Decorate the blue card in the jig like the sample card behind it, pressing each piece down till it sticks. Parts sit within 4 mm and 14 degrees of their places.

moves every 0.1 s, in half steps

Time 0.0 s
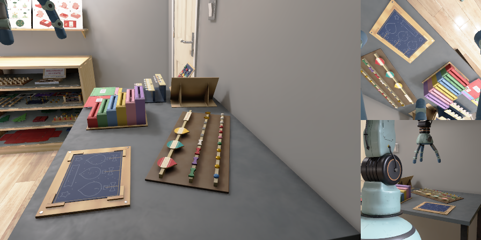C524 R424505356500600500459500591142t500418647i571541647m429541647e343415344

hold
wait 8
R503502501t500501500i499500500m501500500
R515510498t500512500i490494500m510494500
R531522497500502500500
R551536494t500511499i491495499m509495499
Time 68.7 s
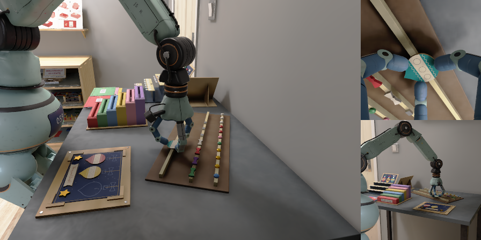C524 R495578386500600500469500595036t500474633i523514632m478512633e439457414

R500486500
R500476500
R497470495500510500500
R488468489500528500500
R480466479500548500500
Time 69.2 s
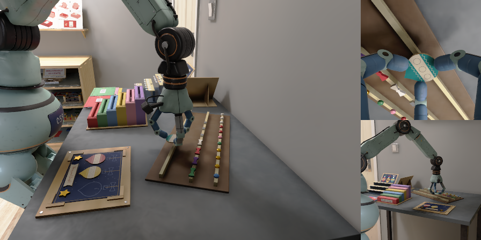C524 R494572385500600500478500598036t500474633i523514633m478512633e436453415

R473464472500564500500
R465468467500572500500
R461478461498574501500
R460488459498574501500
R457496458500574500500
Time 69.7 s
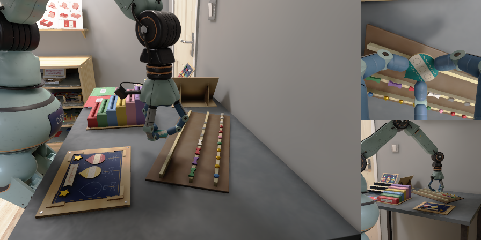C524 R485565377500600499536500593036t500474633i523514633m478512633e430446412

R456500457500574500500
R455502455501576502500
R454506456501576502500
R455506455498576501500
R455506455498576501500
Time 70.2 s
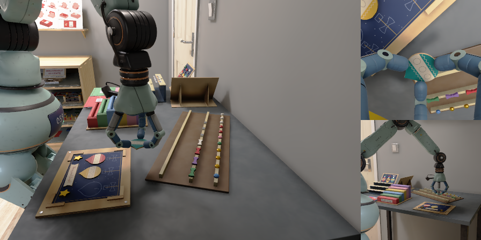C524 R473566365500600500588500548036t500474633i523514633m478512632e425445406

R455506458500576500500
R455508458500576500500
R456510457498574501500
R456514457498574501500
R456516457500574500500
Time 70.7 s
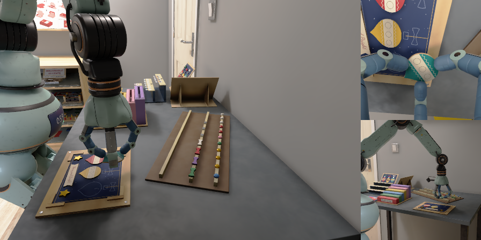C524 R460569352500600500596500472036t500474633i523514633m478512632e421445399

R461516461500570500500
R465516467500562500500
R471512473500550500500
R480508479498536501500
R490506487498522501500
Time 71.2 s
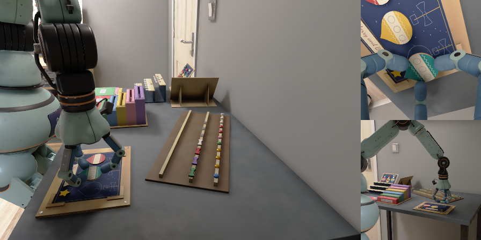C524 R451572344500600500569500427036t500474633i523514633m478512632e418447393

hold
R497500499500502500500
hold
R500500500
R500510500
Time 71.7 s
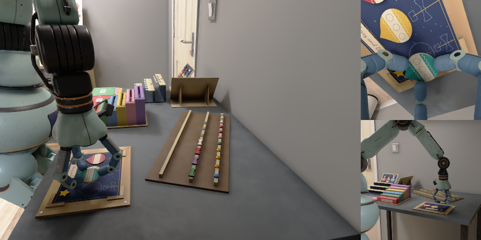C524 R451572343500600500565500424036t500474633i523514633m478512632e418447393

R500526500
R500534500
R500530500
R498526501
R500518500
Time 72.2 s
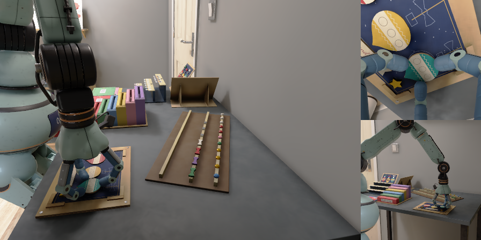C524 R450579343499600500566500425036t500474633i523514633m478512632e421451390

R500512500
R500510500
R498510501
hold
hold
R500508500t500503498i495497498m505498498
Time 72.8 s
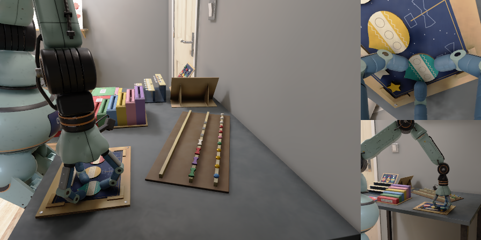C524 R451581343500600500566500425036t500474632i523513632m478512632e421452390

R500506500t500500501i499500500m501500500
Rt500498500i502501500m498501500
R498504501t500496500i504502500m496502500
R498502501t500496500
R498498501
R500494500t500498501m498502501
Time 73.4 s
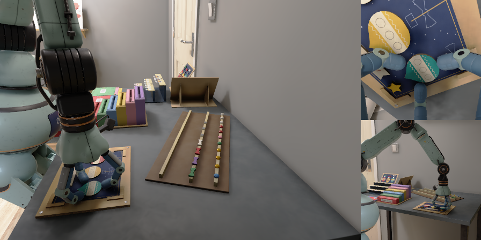C524 R450581343500600500566500425044t500470633i527515632m475514632e421452390

R500490500t500499500i500500501m498502500
R500480500
R503472501
R513462509500506500500
R527454521500514500500
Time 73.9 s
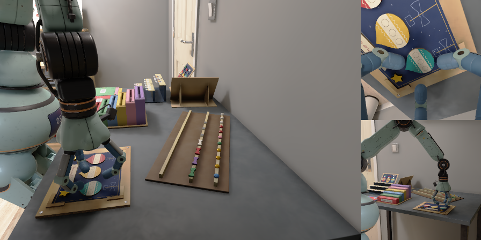C524 R452574344500600500563500422046t500469633i527515633m473516632e419448392

R542448533500522500500
R554450542500526500500
R563468548500528500500
R571486553500530500500
R575502557500532500500
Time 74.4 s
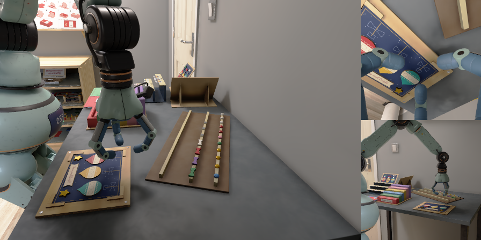C524 R469565357499600499541500409046t500469633i527515633m473516632e422445402

R579512562502532499500
R580514563502532499500
R581512562500534500500
R583506561499534498500
R582504564501534497500
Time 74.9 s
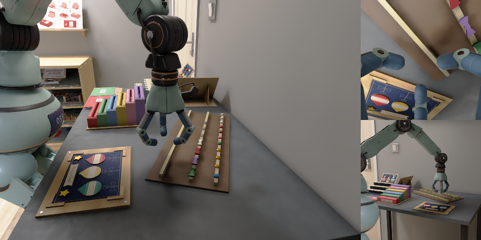C524 R488568372499600499514499401046t500469633i527515633m473516632e433451409

R582500564501534497500
R579500562500534500500
R573498556500530500500
R560500547502524499500
R547500537501518497500
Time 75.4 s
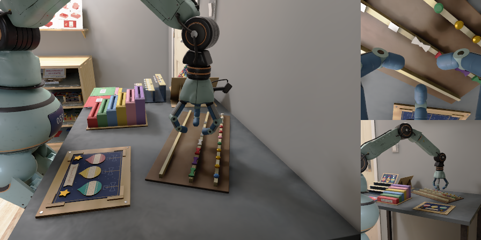C524 R510567388499600500484500401046t500469633i527515633m473516632e441460416

R532500525499514498500
R516500511
hold
R500500500502500499500
hold
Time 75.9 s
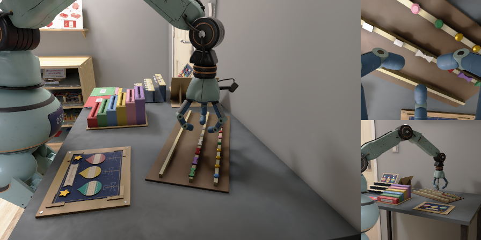C524 R513568390500600500479500402046t500469633i527515633m473516632e443462418

hold
R500516500t500504500i495497500m505497500
R500534500t500499500i498499499m501500500
R501538502t500503499i494497498m505497499
R501530502t500506500i495498500m504498500
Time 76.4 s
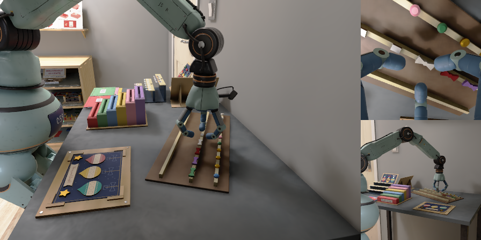C524 R513574390500600500479500402039t500471632i523513632m476514632e445465417

R500524500t500506500
R500520500t500505501i497498501m503498501
R500516500t500503500i497498500m504498500
R500512500t500503500m503498500
R500510500t500500499i498499499m502499499
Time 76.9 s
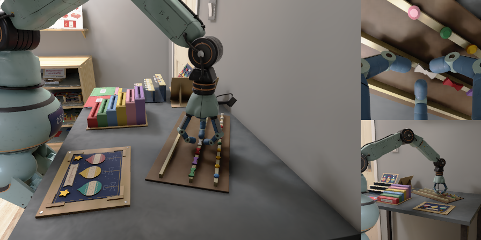C524 R513578390500600500479500402027t500478633i518510632m481511632e446468417

R500506500t500503498i494497497m505497497
Rt500499500i499499500m501499500
R500504500t500502499i496498498m504498498
Rt500505498i495497497m506496497
Rt500500502i503501502m498501502
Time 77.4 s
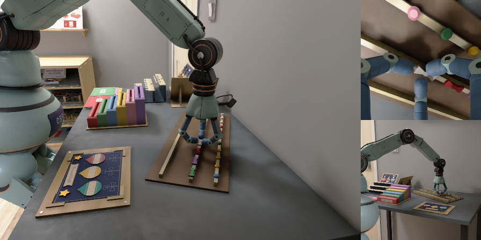C524 R513579390500600500479500402018t500481630i514508630m486508630e446468417

hold
Ri505503503
R499500503t500503502i497499501m503498501
R499498506t500504501m504498500
R499498506t500505501m505498500
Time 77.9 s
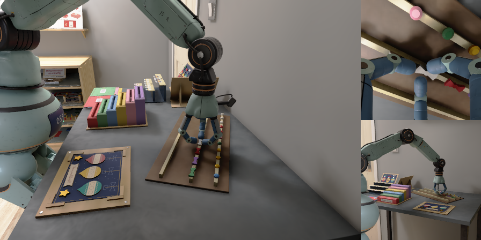C524 R513578391500600500479500402016t500485633i514508633m486508633e446468417

R501498502t500504500i495497500m505498500
Rt500504500i495497500m505497500
Rt500500499i499499499m501499499
Rt500501498i496499496m504498496
Ri496498496
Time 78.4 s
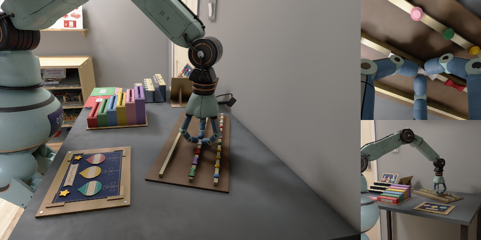C524 R513578391500600500479500402012t500488632i513507633m487507633e446468417

hold
R500498500
R500492500i495499497m504499498
R500484500
R500476500
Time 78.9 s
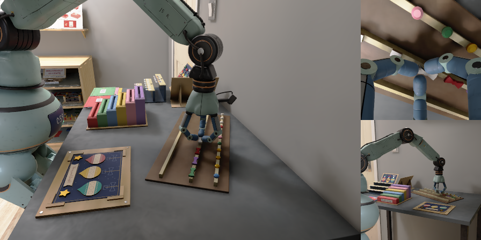C524 R513576391500600500479500402012t500488631i513506633m487506632e446467417

R495472496500490500500
R489470490500472500500
R481468481500452500500
R474466474500436500500
R469468470500428500500
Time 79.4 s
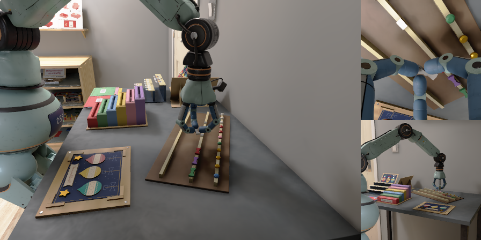C524 R509568387500600500512500401012t500488631i513506633m487506633e442460416

R465476467501428502500
R464484466499426503500
R463490464498424501500
R463494464500426500500
R463500464500426500500
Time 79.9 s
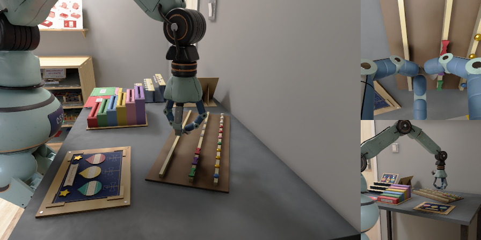C524 R499564377500600500577500437012t500488631i513506633m487506633e436454413

R462502462500424500500
R462504462500426500500i495500498
R462506462501426502500
R462506462499426503500
R461504463498426501500
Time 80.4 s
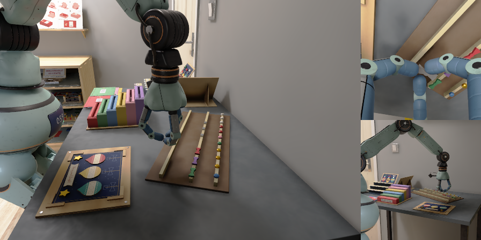C524 R488565367500600500600500502012t500488631i513507633m487506633e432451408

R461504463500426500500i495499497
R461504463500426500500m505500498
R462506462500426500500
R462506462500424500500
R462508462500424500500i496498497m505499497
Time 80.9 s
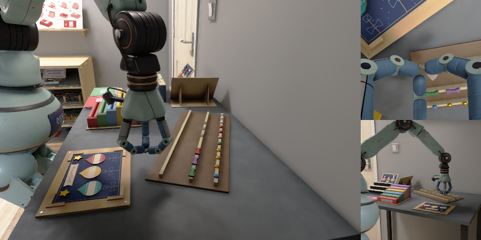C524 R477567357500600500576500565012t500488631i513507633m487506633e428450403

R462508462498426501500
R462512465498426501500
R463512464500426500500m504499498
R463514464500426500500
R465514467500430500500
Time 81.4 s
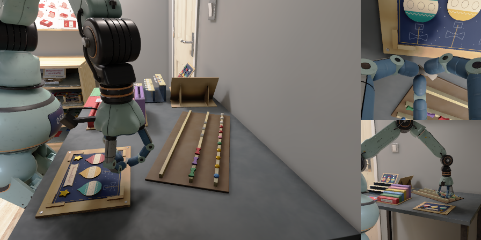C524 R467570347500600500516500599011t500488631i513506632m487506633e425450397

R470514471500438500500
R476512477498450501500
R482508483498464501500
R489504490500478500500
R495502496500490500500
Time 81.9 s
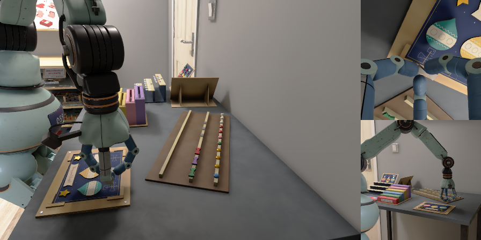C524 R462572343500600500482500598011t500488631i513506632m487506633e423451393

hold
hold
R500516500
R500532500
R501536502
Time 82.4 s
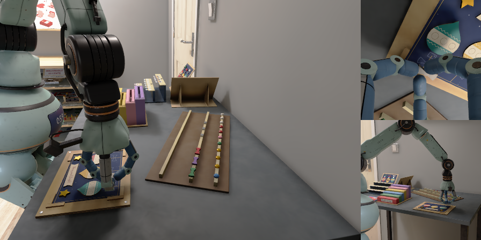C524 R462577343500600500480500598011t500488631i513506632m487506633e424453392

R501530502
R498520501
R500514500i496500498
R500508500
R500506500
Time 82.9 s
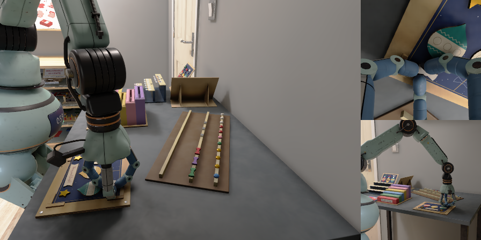C524 R462581343500600500481500598011t500488631i513506632m487506632e426456391

hold
hold
Rm503500499
Ri499500500m501500500
R500502500t500499500i501501500m499501500
Rt500497500i503501500m497501500
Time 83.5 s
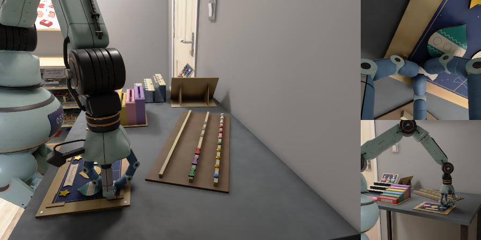C524 R462581343500600500481501598011t500488631i514506633m487506632e425456390

hold
Ri502501500
Rm498501501
hold
R500500500m498502501
hold
R500498500m498502502
R500492500m498501502
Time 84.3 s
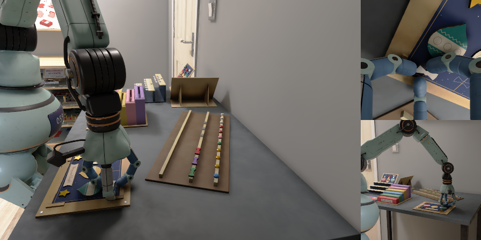C524 R462581343500600500481500598018t500485631i516507632m484508632e425456391

R497486499m499500501
R487486499496500505500t500499501i500501500m501500500
R480490498494500509500t500498501i499501500
R486498500492500510500t500498501
R494506499493500507500m501501500
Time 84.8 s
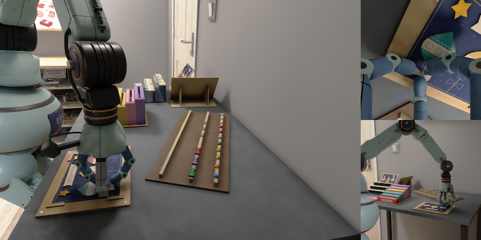C524 R459578343494600495480504598018t500483632i515508632m484508633e425454392

R500512500496500505500
R500514500
R500510500
R498508501
hold
Rm498501502
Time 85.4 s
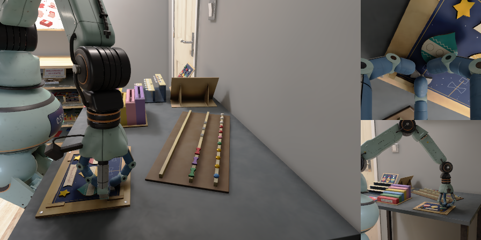C524 R459580343493600494480505598017t500483632i515508632m487508630e426455392

Rm497502503
hold
Rm497502504
R497498499m496502504
R497492499m496502505
R500482500m496502504
R503472501m498502502
R511462507500494500500m501500498
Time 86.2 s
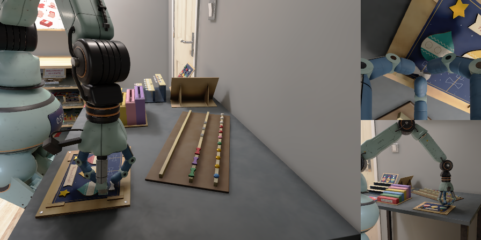C524 R459576343493600494480505598020t500483632i515508632m482510635e425453394

R522456517502488499500
R535458525503484498500m502499497
R546462532503480498500m501499499
R558478539504478500500
R565492544504476500500
